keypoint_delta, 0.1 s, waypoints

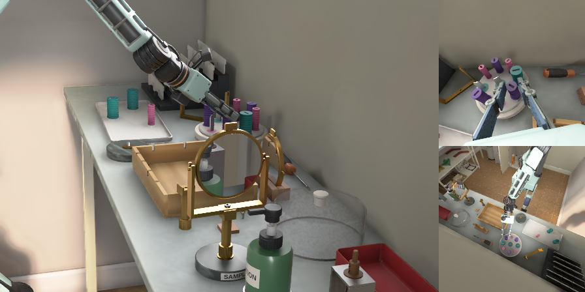R 36 569 1782, 64 62 46, 58 0 -81, 34. Base. Camera 678, 1 35 94, 100 -3 0

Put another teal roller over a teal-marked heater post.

R500490500500500500500500500 B500500500
